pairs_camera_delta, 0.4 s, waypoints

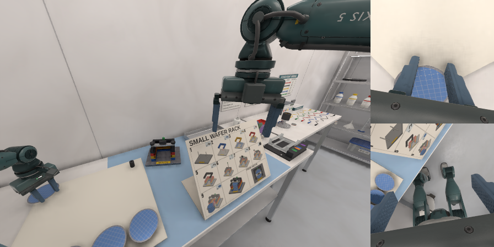R 136 13 308, 0 90 44, 98 9 -19, 110. L -577 297 522, 0 90 43, -32 41 -85, 39. Base. Camera 522, 0 -90 -44

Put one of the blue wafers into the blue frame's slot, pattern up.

R: position x=+0 y=+0 z=+0 | L: position x=-58 y=-31 z=+4 rotation rx=-0.3 ry=-15.0 rz=-11.2 grip=+58
